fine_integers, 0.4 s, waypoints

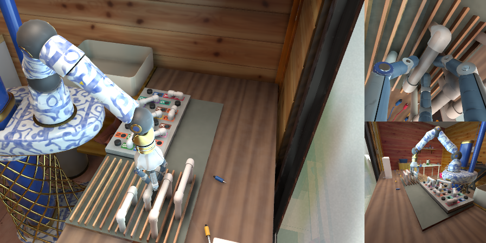R 451 -282 94, 10 -3 -99, 96 -26 11, 28, tips 0 -21 148, 19 12 148, -19 12 148. Base. Camera 540 -947 920, 0 76 -65, 100 0 1
45078,-28151,9383,24287,18529,1020,2762,0,-2082,14789,1878,1180,14777,-1892,1208,14761,0,0,0

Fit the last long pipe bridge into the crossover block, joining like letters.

45092,-28155,9360,24286,18530,1014,1178,0,1169,12699,-1730,-1016,11820,1667,-1017,11928,-13,-13,0
